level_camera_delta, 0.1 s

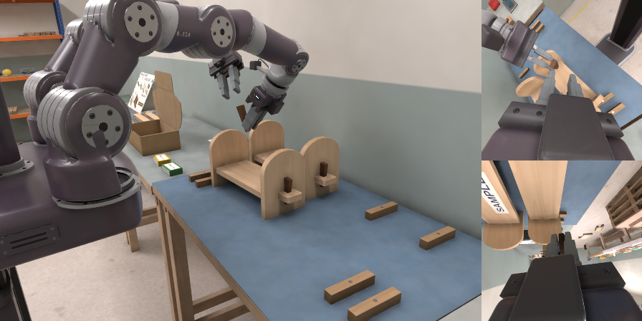R 13 241 986, -47 80 38, -65 -3 -76, 14. L -37 160 1066, 13 68 -72, -84 46 29, 27. Base. Camera 476, -2 33 94, 100 5 0

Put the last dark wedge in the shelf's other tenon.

R489501509501471490496 L500500500 B500500500
